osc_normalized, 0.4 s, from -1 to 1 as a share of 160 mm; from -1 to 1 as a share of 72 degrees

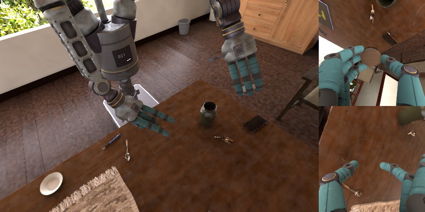R 769 -177 97, 31 38 -87, 81 37 45, 78, tips 0 -65 232, 37 164 207, 0 41 222, -37 164 206. L 1021 244 318, 56 2 -82, -52 79 -33, 69, tips 0 46 231, 37 -39 233, 0 -51 235, -37 -31 231. Camera 1240 -370 812, -58 34 -74, 59 81 -8

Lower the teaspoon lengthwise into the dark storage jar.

[-0.179, -0.454, -0.094, -0.200, 0.053, 0.249, 0.54, 0.000, 0.083, -0.065, 0.000, 0.000, 0.000, 0.000, -0.072, -0.024, 0.000, 0.000, 0.000, 0.001, 0.001, -0.001, 0.000, 0.000, 0.000, 0.46, 0.000, 0.000, 0.000, 0.000, 0.000, 0.000, 0.000, 0.000, 0.000, 0.000, 0.000, 0.000]
